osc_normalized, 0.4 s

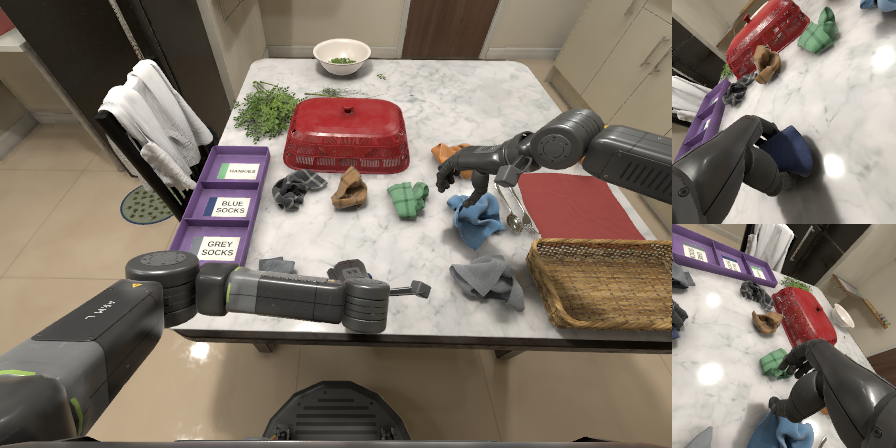R 502 -254 179, 0 1 -100, 77 64 1, 44, tips 15 18 124, 21 76 125, 4 77 125, -12 77 122, -27 79 109. L 353 -42 16, 0 0 -100, -98 -17 0, 36, tips 16 -25 123, 21 -73 125, 4 -79 125, -12 -75 122, -28 -77 109. Base. Head 0 52. Camera 78 -2 643, 60 0 -80, 0 -100 0

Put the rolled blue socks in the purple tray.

[0.000, 0.000, 0.000, 0.000, 0.000, 0.000, 0.09, 0.000, 0.000, 0.000, 0.000, 0.000, 0.000, 0.000, 0.000, 0.000, 0.000, 0.000, 0.000, 0.000, 0.000, 0.000, 0.000, 0.000, 0.000, 0.000, 0.000, 0.000, 0.07, -0.007, 0.056, 0.007, 0.000, -0.030, 0.007, 0.000, 0.000, 0.002, 0.000, -0.033, 0.000, 0.000, -0.033, 0.000, 0.000, 0.000, 0.000, 0.000, 0.000]
